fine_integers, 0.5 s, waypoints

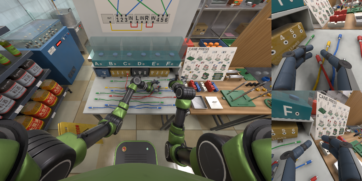R 576 -332 987, 77 -54 -34, -40 -83 40, 26, tips 0 -22 145, 12 21 147, -12 21 147. L 616 -209 860, 48 -81 -34, -87 -40 -28, 20, tips 0 19 146, 12 -18 147, -12 -19 146. Base. Head 0 55. Camera 106 -1 1503, 57 0 -82, 0 -100 0
57582,-33195,98651,21829,-1943,13242,2599,0,-2215,14548,1151,2105,14706,-1152,2083,14667,61648,-20859,85981,17859,-14203,14964,1976,0,1856,14559,1151,-1769,14653,-1151,-1892,14618,0,0,0,-17,9584

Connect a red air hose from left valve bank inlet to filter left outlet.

57615,-33158,98696,21825,-1940,13242,2601,0,-2223,14545,1151,2115,14701,-1152,2092,14662,61448,-20659,83381,18030,-14079,15049,1680,0,1744,14569,1152,-1616,14562,-1152,-1642,14626,85,-1,-3,-17,9584
